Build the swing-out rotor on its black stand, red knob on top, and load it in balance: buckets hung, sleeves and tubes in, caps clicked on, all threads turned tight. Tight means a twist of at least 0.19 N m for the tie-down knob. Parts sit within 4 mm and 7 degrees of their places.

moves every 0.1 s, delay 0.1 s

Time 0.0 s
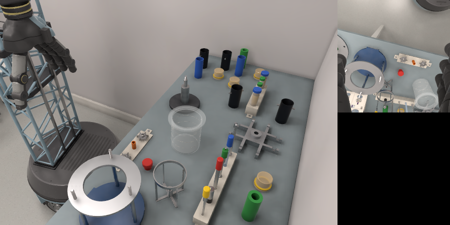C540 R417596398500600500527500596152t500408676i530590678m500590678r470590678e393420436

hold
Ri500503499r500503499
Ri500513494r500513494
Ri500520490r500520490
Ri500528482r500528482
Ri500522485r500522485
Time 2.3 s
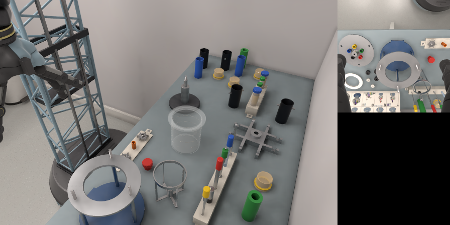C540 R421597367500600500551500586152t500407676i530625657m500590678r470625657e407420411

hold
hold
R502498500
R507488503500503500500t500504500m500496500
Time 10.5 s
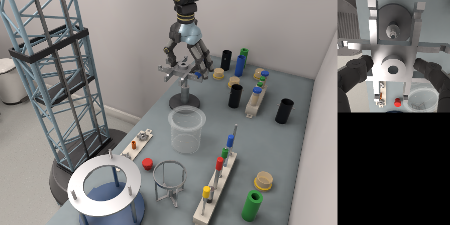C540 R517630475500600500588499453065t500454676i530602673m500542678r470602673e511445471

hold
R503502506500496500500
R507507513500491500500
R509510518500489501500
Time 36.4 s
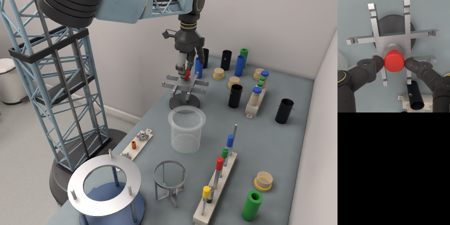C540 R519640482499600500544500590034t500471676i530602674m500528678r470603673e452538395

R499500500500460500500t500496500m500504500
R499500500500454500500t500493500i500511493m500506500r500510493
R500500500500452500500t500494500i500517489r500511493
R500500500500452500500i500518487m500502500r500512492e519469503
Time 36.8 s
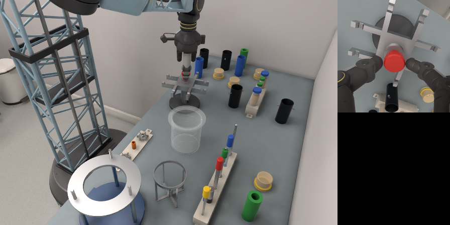C540 R519640482500600500497500600039t500468676i530603673m500531678r470604672e457529394

R500499501500453500500t500499500r500512491
R500499500500453500500i500508493r500507494e517473505
R500500500500452500500r500506495
R500500500500457500500r500505496
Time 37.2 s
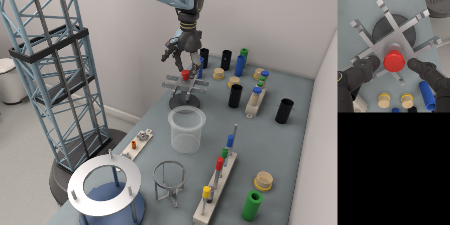C540 R520640482500600499434501576045t500465676i530621660m500534678r470619662e465517396

R500499500500474500500i500502498
R500499501500490500500r500504496
R499500500
Rr500502498
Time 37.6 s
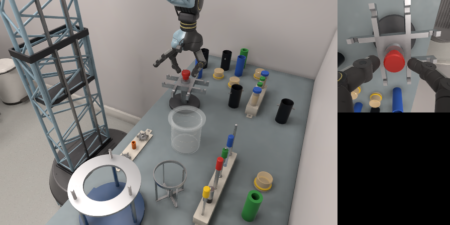C540 R520640482500600499410500543045t500465676i530624657m500533678r470623659e469509398

Rt500502500m500499500
R500500499t500505500m500496500
hold
Rt500505500m500496500
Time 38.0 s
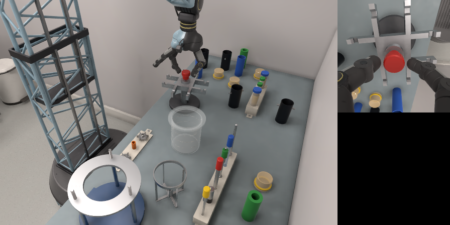C540 R520640482500600499410500543039t500468676i530625657m500531678r470625657e469509398

Rt500505500m500496500
Rt500505500m500496500
R500500500500505500500t500505500m500496500e496506498
R500500500500521500500t500503499i500499501m500495499r500499501e490515495
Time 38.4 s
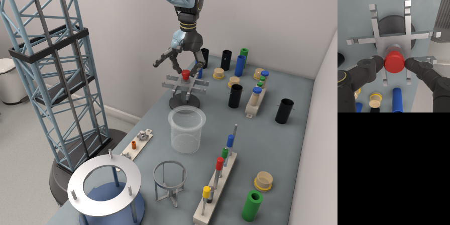C540 R520640482500600499410500543033t500472676i530625657m500528678r470625657e469509398

R499500500501537500500t500510497i500495504m500484495r500494505
R500500500501546500500t500517494i500493506m500474490r500493506
R500500500500548500500t500518493i500492506m500472489r500493506e482530495
R500500500500548500500t500519493i500492506m500471489r500492506
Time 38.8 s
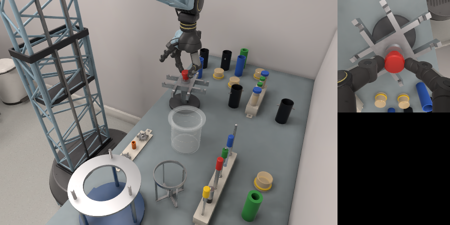C540 R519640482500600500451500587030t500474675i530618662m500527677r470619662e462520395

R501500500500548500500i500492506r500492506
R501500500500547500500i500492505r500492506e482530498
R501500500500547500500i500492505r500492505
R501500499500546500500i500492505r500492505
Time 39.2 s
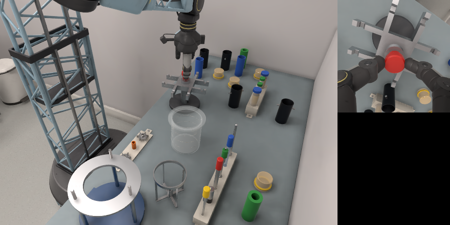C540 R519640482500600500508500600029t500474675i530610668m500527677r470611668e456530394

R502500499500531500500i500492505r500492505e487522501
Ri500492504r500492505
R502500499499502500500i500492504
Ri500493504r500497501
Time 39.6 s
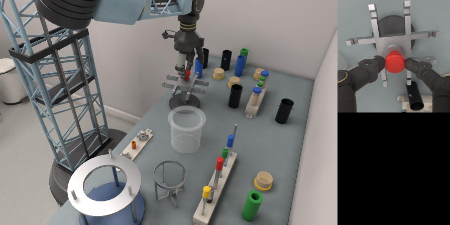C540 R519640482499600501543500590029t500474675i530601673m500527677r470601674e450539394

hold
Rt500515495i500498501m500476492
Rt500506498i500501499m500491497r500501500
Rt500499500i500503498m500500501
Rm500501500
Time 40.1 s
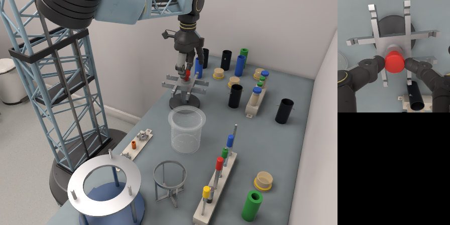C540 R519640482499600500544500590031t500473676i530596675m500527678r470600674e451539395

Rt500499500
R501500499m500500499
R500500500500498500500t500497500m500501500
R500500500500483500500t500493500i500507496m500505500r500507496
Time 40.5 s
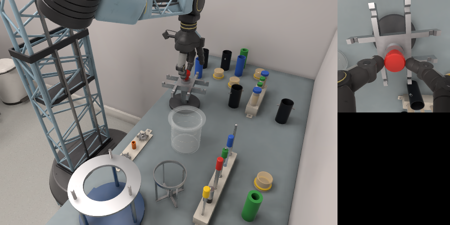C540 R520640482499600500543500590034t500472676i530598674m500529678r470600675e451538395

R500500500500464500500t500493500i500514492m500506500r500514491
R500499500500454500500i500516491m500504500r500518488e517470499
R500499500500452500500i500514491m500501500r500516488
R499500500500452500500i500512492m500499500r500511491
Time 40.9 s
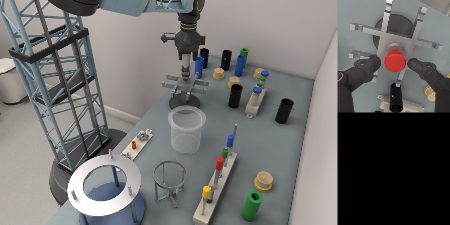C540 R520640482500600500495500600046t500465676i530612666m500534678r470615665e458527394

R500500500500452500500i500510492e518470503
R500500501500453500500m500499500r500505496
R500499501500453500500
R499499500500453500500i500505496e516473506
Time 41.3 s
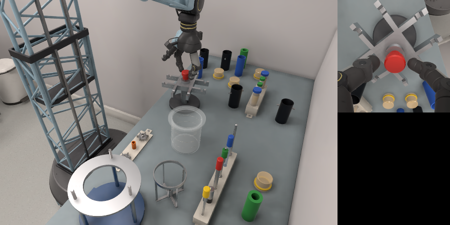C540 R520640482500600499439500580046t500465676i530621660m500534678r470619662e464518396

R500500500501466500500i500503497r500504496
R500500500501485500500i500504496
R500500500500497500500r500503497
Ri500501499
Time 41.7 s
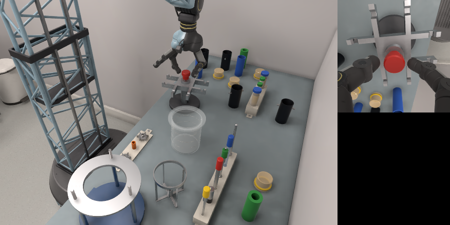C540 R520640482500600500410500543045t500465676i530623658m500533678r470621660e468510397

hold
Rt500504500m500496500
Rt500505500m500495500
hold
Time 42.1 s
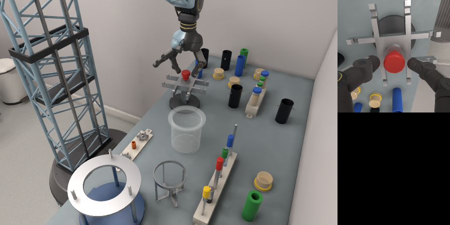C540 R520640482500600500410500543044t500465676i530625657m500533678r470621660e468510398

Rt500505500m500495500
Rt500505500m500495500
R500500500500501500500m500495500
R500500500500514500500t500501500m500499500
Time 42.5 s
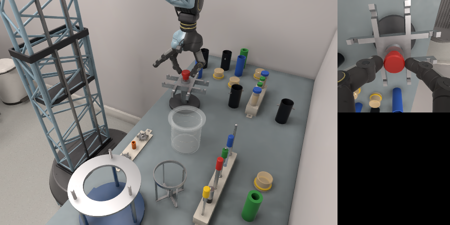C540 R520640482500600500410500543034t500471676i530625657m500528678r470621660e468510398

R500500500500532500500t500507498i500497503m500488496r500501499
R500500500500544500500t500514495i500493506m500477491r500498502e483526493
R500500500500547500500t500519493i500493506m500470488r500494505
R501500500500547500500i500492506r500492506
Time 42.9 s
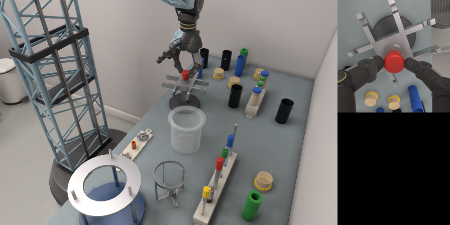C540 R519640482500600500432500573031t500473676i530622659m500527678r470620661e465516396

R501499500500548500500i500492506r500492506e481530496
R501499499500548500500i500492506r500493505
R501499499500548500500t500518494i500492505r500493505
R502499499500547500500i500492505e481531500
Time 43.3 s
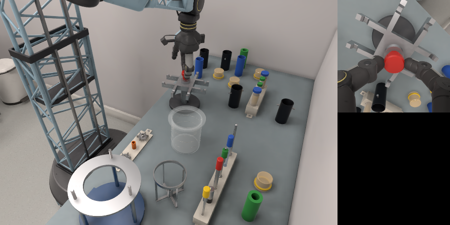C540 R519640482499600500494500600030t500473675i530613666m500526678r470611668e457529394

R502499499500537499500i500492505
R502499499499519499500i500492505r500500499
R502499499499506500500i500492504r500501499
hold
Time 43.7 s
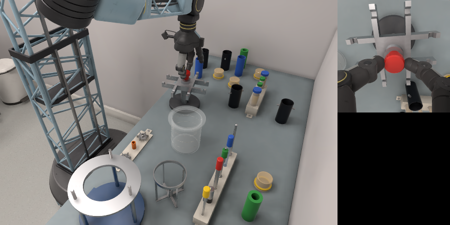C540 R519640482500600500543500590029t500474675i530603672m500526678r470606671e451539395

Ri500496502r500495503
Rt500509497i500501500m500485495r500497502
Rt500500499i500503499m500499500r500499500
Rt500499500m500501500r500502499
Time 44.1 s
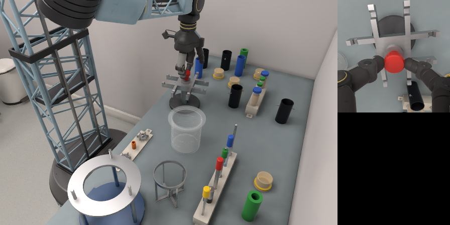C540 R519640482499600500544500590030t500473675i530598675m500526678r470604672e451539395

hold
Rt500499500m500500499
R500500499m500500499
R500500500500489500500t500495500i500502499m500504500r500501499
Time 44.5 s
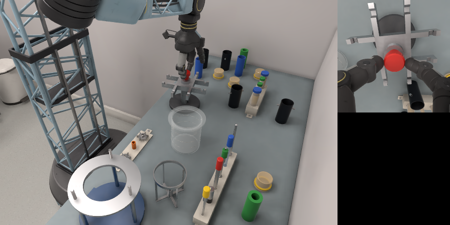C540 R520640482499600500544500590034t500471675i530600674m500529678r470607671e451538395

R500500500500471500500t500494500i500513492m500505500r500509493
R500500500500457500500i500515490m500505500r500514490e515474499
R499500500500453500500i500514490m500502500
R499500500500453500500i500513490r500510492
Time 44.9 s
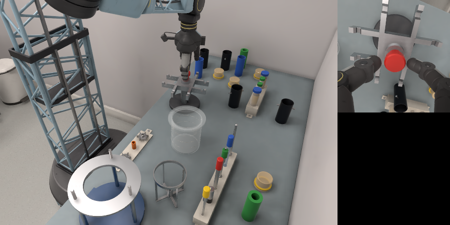C540 R520640482500600500510500599043t500466676i530610669m500533678r470614666e455532394

R500499500500452500500i500510492r500505495
R500499500500452500500i500507494r500504496e518470504
R500499500500453500500i500504497r500505496
R499500500500453500500r500503497
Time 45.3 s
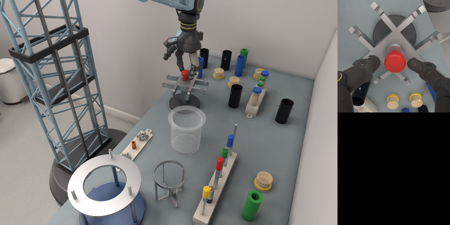C540 R520640482500600499445500583045t500465676i530623659m500534678r470620661e463519396

R500500500500460500500r500505496e514479506
R500500500500477500500r500502498
hold
hold
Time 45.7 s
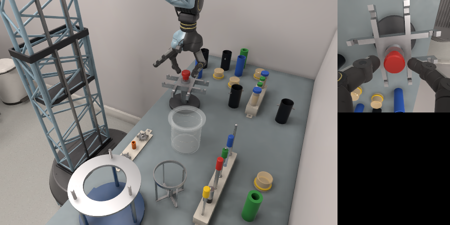C540 R520640482500600499410500544045t500465676i530625657m500534678r470624657e468510398

hold
Rt500502500m500498500
R500500501t500504500m500496500
Rm500496500
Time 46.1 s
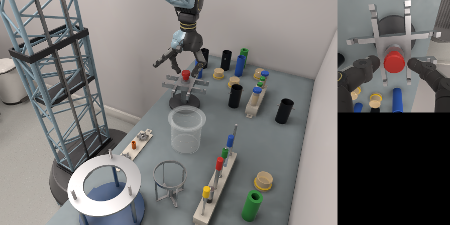C540 R520640482500600499410500543045t500465676i530625657m500533678r470625657e468510398

Rt500504500m500496500
Rt500504500m500496500
R500500500500503500500t500504500m500496500
R500500500500519500500t500504500m500496500
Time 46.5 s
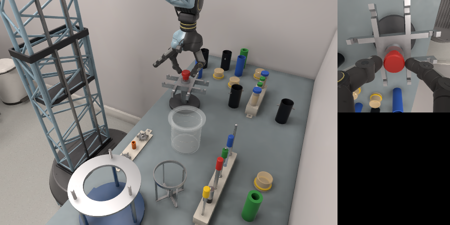C540 R520640482500600499410500543036t500470675i530625657m500529678r470625657e469510398

R500500500501536500500t500501500m500498500
R500500500501546500500t500507498i500498502m500487496r500496503e481528493
R500500499500547500500t500514495i500494505m500477491r500493506
R500500499500547500500t500518493i500491507m500471488r500493506
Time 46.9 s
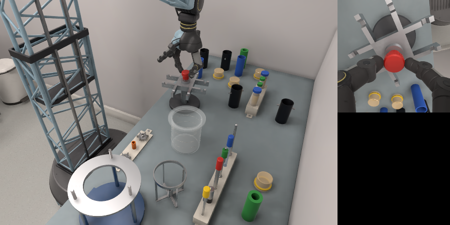C540 R519640482500600500436500577032t500471676i530624657m500527678r470624658e464517396

R500500499500548500500t500517494i500492507r500492506e482529497
R501499499500548500500t500518494i500492506m500471489r500492506e480533498
R501499499500548500500i500492506r500492506
R501500500500546500500t500517494i500492505r500492505
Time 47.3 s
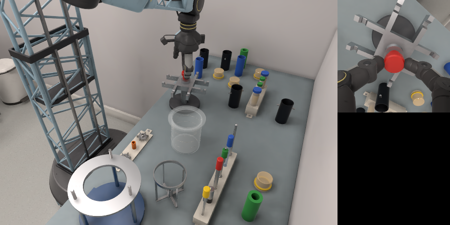C540 R519640482500600500499500600029t500473675i530615665m500526677r470614665e456530394

R501499500500532500500i500492505r500492505
R501499499500514500500i500493504r500492505
Ri500492504r500492505
Rr500492504
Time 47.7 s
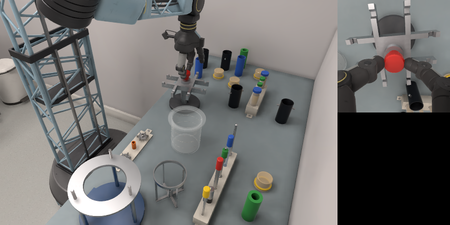C540 R519640482500600501543500590029t500474675i530606671m500526678r470605671e451538394

Rt500515495i500496502m500475490r500496502
Rt500506498i500501500m500489497r500501499
Rt500499500i500504498m500500501r500505497
R501499499499500500500m500501500
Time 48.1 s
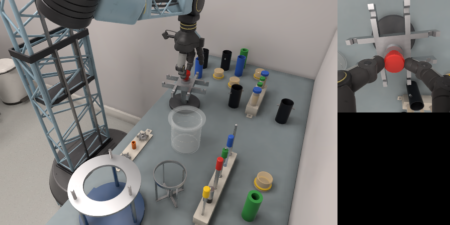C540 R519640482500600501544500590030t500473675i530601674m500527678r470600674e451538394

R501500499499499500500t500499500
R501500500500484500500t500499500m500500499e506492500
R500500500500465500500t500498500m500501500
R499500500500454500500t500494500i500505497m500504500r500505497
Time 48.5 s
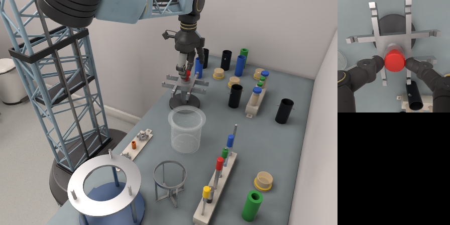C540 R520640482500600500537500593034t500472675i530604672m500529678r470603672e452537394

R500500501500452500500t500494501i500512492m500505500r500512493e519469501
R500500501500453500500i500515489r500516489
R500500500500453500500i500514490m500502500r500514490
R499500499500452500500i500510492r500510492e517472504
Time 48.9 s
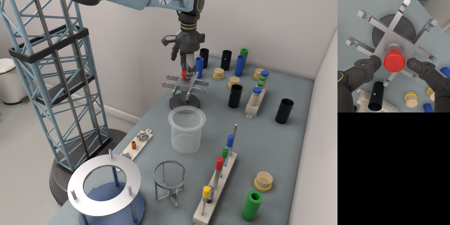C540 R520640482500600500472500596043t500466676i530614666m500533678r470613666e460525395

R500499500500452500500t500499500i500506495m500499500r500506495
R499499500500453500500r500504497
R500499500500465500500
R500500500500483500500i500501499
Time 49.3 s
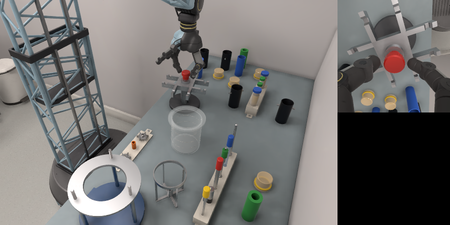C540 R519640482500600499413500550045t500465676i530624658m500533678r470624658e469510398

hold
hold
Rt500503500m500498500
Rt500505500m500495500
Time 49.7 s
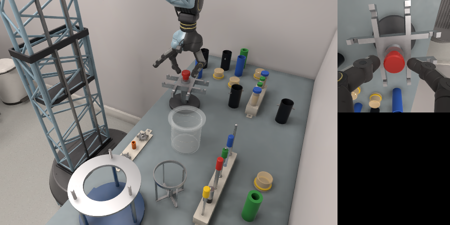C540 R519640482500600499410500543045t500465676i530624657m500533678r470625657e469510398

Rt500505500m500495500
Rt500505500m500495500
Rt500505500m500495500
R500500500500503500500t500505500m500495500
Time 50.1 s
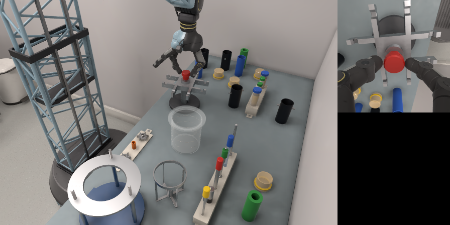C540 R519640482500600499410500543035t500470676i530624657m500528678r470625657e469510398

R500500500500519500500t500501500m500499500e491514496
R500500500500536500500t500507497i500497503m500488496r500498501
R500500500501546500500t500514495i500493506m500477491r500495504
R500500500500547500500t500519492i500493506m500470487r500493506e481530494
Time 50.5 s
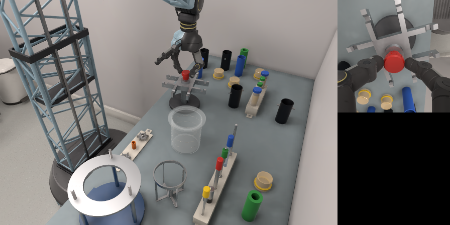C540 R519640482500600500424500565032t500472676i530624657m500527679r470624658e466514396

R500500500500547500500t500518493i500492506r500492506
R500499500500548500500t500518493i500492506m500470488r500492506
R501499500500548500500t500518494i500492506r500492506
R501499499500548500500i500492505r500492505e481531499
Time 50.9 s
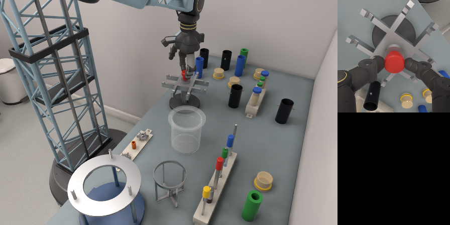C540 R519640482500600500481500598029t500474675i530615665m500526678r470615665e458527394

R501499499500546500500i500492505r500492505
R501499499500532500500i500492505r500492505
R501499499499514500500i500492505r500492505
Ri500492504r500492505
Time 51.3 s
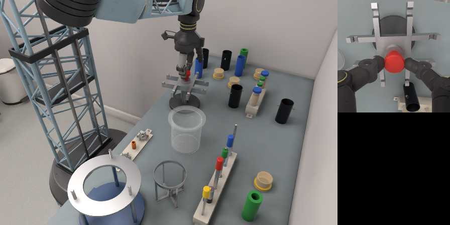C540 R519640482499600501541500591029t500474675i530606671m500526678r470606671e451538394

hold
Rt500515495m500474490
Rt500506498i500502499m500489497r500501499
R501499499500500499500t500499500i500504499m500499500r500503498
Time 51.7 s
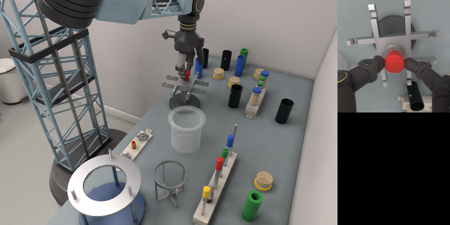C540 R519640482499600500544500590029t500474675i530598675m500526678r470598675e451538395

Rm500501500
Rt500499500
R501500499m500500499
R501500500500498500500t500498500m500501500
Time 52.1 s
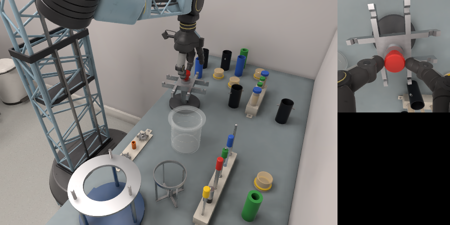C540 R519640482500600500544500590034t500472676i530602674m500529678r470601673e451538394

R500500500500484500500t500493500i500505497m500505500r500506497e505492500
R500500500500466500500t500493500i500514491m500505500r500514491
R500500500500455500500i500516489m500503500r500516489
R500500500500452500500i500514489r500514490e519469501
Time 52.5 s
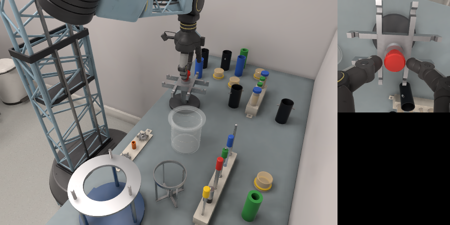C540 R519640482500600500522500597042t500467676i530607671m500532678r470607671e453534394

R499500500500452500500t500499500i500510492r500511491
R499499501500452500500i500509492r500507494
R500499500500453500500i500507494r500505496e519470505
R501500501500453500500i500505496
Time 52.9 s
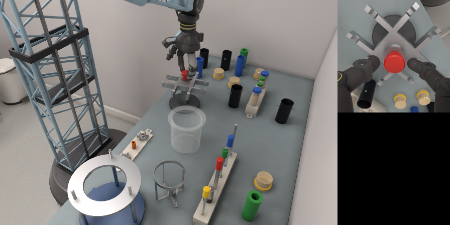C540 R519640482500600500455500589045t500465676i530619662m500533678r470622659e461521395

R500500500500453500500i500505496e517475507
R500499500500464500500
R500500500500483500500
R499500500500496500500
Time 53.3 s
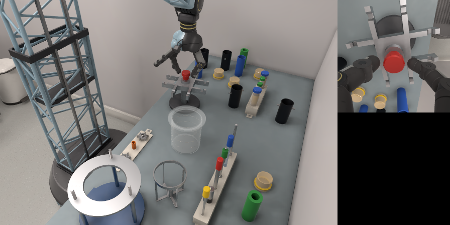C540 R520640482500600500411500546045t500465676i530624658m500533678r470625657e468511397

hold
hold
Rt500503500m500496500
R500499500t500505500m500495500
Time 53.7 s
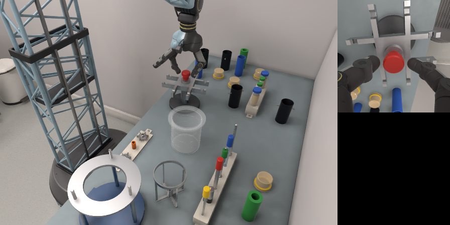C540 R519640482500600500410500543045t500465676i530623658m500533678r470625657e468510398

Rm500495500
Rt500504500m500495500
R500500500t500504500m500495500
Rt500504500m500495500
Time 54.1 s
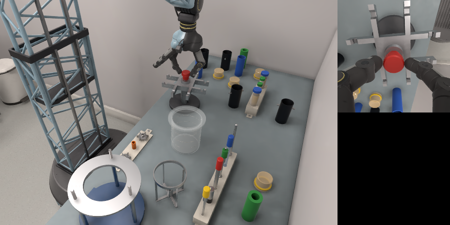C540 R519640482500600500410500543035t500470676i530623658m500528678r470625657e468510398

R500500500500512500500t500501500m500499500
R500500500500530500500t500506498i500499500m500488496r500498501
R500500500500543500500t500513495i500496503m500477491r500495505e483526493
R501500500500547500500t500518493i500493506m500470487r500492506
